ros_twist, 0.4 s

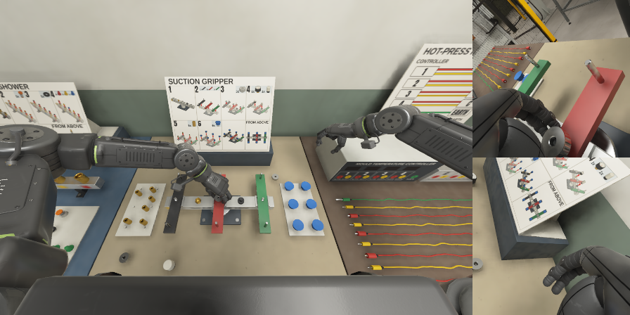R 508 -328 222, 0 0 -100, 77 64 0, 40, tips 13 13 105, 20 65 106, 5 65 105, -9 34 55, -18 33 50. L 359 62 118, 1 1 -100, 39 92 2, 27, tips 14 -20 104, 20 -61 105, 5 -60 105, -8 -34 51, -18 -33 46. Base. Head 0 52. Camera 128 -1 649, 61 0 -79, 0 -100 0

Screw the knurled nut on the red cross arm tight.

right_twist: {linear: {x: 0.001, y: -0.001, z: -0.001}, angular: {x: 0.00, y: 0.00, z: 0.00}}
right_gripper: {position: 0.040}
right_thumb: {thumb_x: 0.000, thumb_y: 0.000, thumb_z: 0.000}
right_index: {index_x: 0.000, index_y: 0.000, index_z: 0.000}
right_middle: {middle_x: 0.000, middle_y: 0.000, middle_z: 0.000}
right_ring: {ring_x: 0.000, ring_y: 0.000, ring_z: 0.000}
right_little: {little_x: 0.000, little_y: 0.000, little_z: 0.000}
left_twist: {linear: {x: -0.003, y: -0.001, z: -0.002}, angular: {x: -0.01, y: 0.01, z: 1.77}}
left_gripper: {position: 0.028}
left_thumb: {thumb_x: -0.002, thumb_y: 0.000, thumb_z: 0.001}
left_index: {index_x: 0.000, index_y: 0.000, index_z: 0.000}
left_middle: {middle_x: 0.000, middle_y: 0.003, middle_z: 0.000}
left_ring: {ring_x: 0.000, ring_y: 0.000, ring_z: 0.008}
left_little: {little_x: 0.000, little_y: 0.001, little_z: 0.005}
cmd_vel: {linear: {x: 0.000, y: 0.000}, angular: {z: 0.000}}
head: {pan: 0.00, tilt: 0.00}
